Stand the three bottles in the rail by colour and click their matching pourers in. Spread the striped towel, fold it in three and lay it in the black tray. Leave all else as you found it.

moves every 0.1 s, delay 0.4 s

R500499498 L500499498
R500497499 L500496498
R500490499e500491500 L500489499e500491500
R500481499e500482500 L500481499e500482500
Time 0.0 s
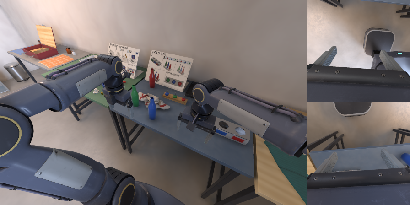C543 R543616328500600500413500550110e579544259 L465608352500600500587500450110e440541278 E530543

R500474498e500476499 L500475499e500476500
R501474498e500477499 L500474498e500478500
R501475499e500478499 L501474498e500478500
R500480498e500479500 L501479498e500478500
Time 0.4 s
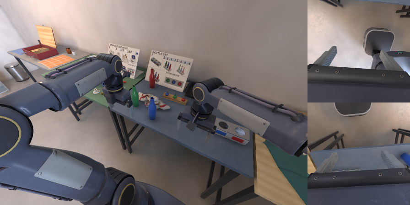C543 R543616328500600500413500550110e579545259 L464607352500600500587500450110e440542278 E530543

R500487498e501482501 L500487498e500481500
hold
hold
hold
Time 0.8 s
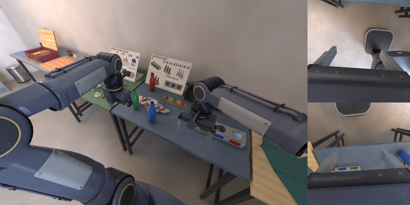C543 R544615328500600500413500550110e579543259 L465606352500600500587500450110e440541278 E530543

hold
hold
B503501500
B511504500
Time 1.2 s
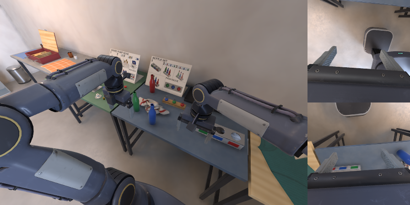C543 R544617328500600500413500550110e579544259 L464608352500600500587500450110e440541278 E530543

B524507500
L501501502 B536511499
B547515499
B555518499
B560519499
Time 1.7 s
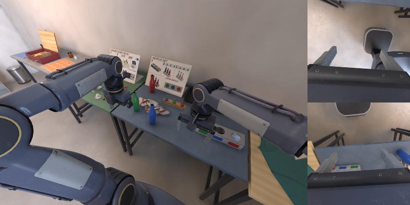C543 R544616328500600500413500550110e579544260 L465608352500600500587500450110e440541279 E530543

B563519499
B565520499
B562519499
B555517499
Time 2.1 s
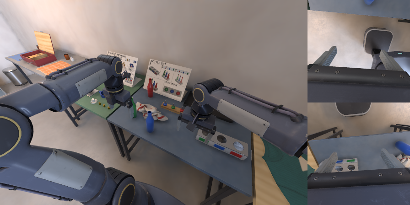C543 R543616328500600500413500550110e579544260 L465608352500600500587500450110e440541279 E530543

B549515499
B538512499
R500499497 B527509500
B514504500
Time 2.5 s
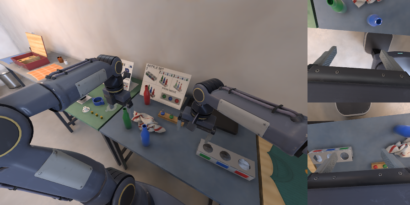C543 R543617327500600499413500550110e578544258 L464609352500600499587500450110e439541277 E530543

hold
hold
L501499499
hold
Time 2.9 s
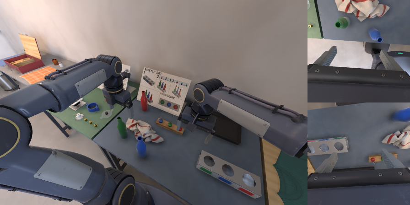C543 R543617327500600499413500550110e578543258 L464608351500600500587500450110e439541277 E530543

hold
hold
hold
E496502
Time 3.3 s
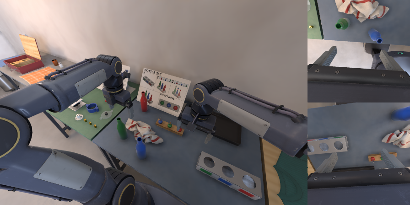C543 R543616327500600500413500550110e579544259 L464608352500600500587500450110e440541278 E530543

E476510
E445523
E414535
E397542
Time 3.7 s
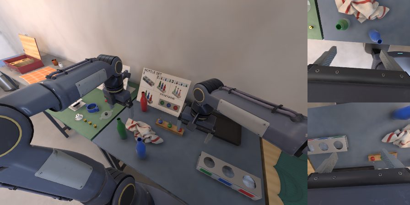C543 R543616328500600500413500550110e579544259 L465608352500600500587500450110e440541278 E530543

E403540
E430529
hold
hold
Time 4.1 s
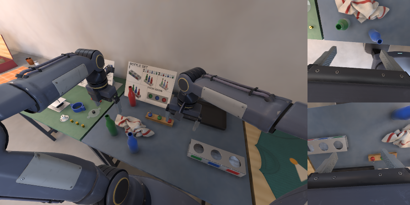C547 R527615334500600500406500534110e573543272 L445607345500600500594500465110e433540268 E520547

hold
hold
hold
hold
